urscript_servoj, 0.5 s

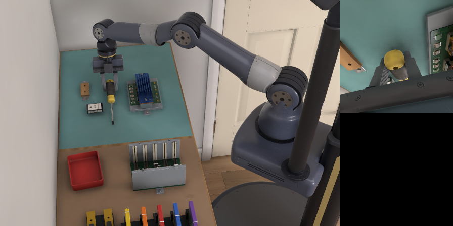R joints -7 75 26 14 88 -124, 686 128 28, -18 22 -96, -77 -63 0, 32. Torso joints 482. Base. Camera -256 1214 1245, 38 -61 -69, -85 -53 0
servoj([-0.1166, 1.3175, 0.4474, 0.2427, 1.5317, -2.1708])
rq_move(181)
set_torso([0.482])
set_base([0.000, 0.000, 0.0000])

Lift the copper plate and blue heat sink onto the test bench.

servoj([-0.1231, 1.3168, 0.4776, 0.2113, 1.4782, -2.1691])
rq_move(144)
set_base([0.000, 0.000, -0.0001])
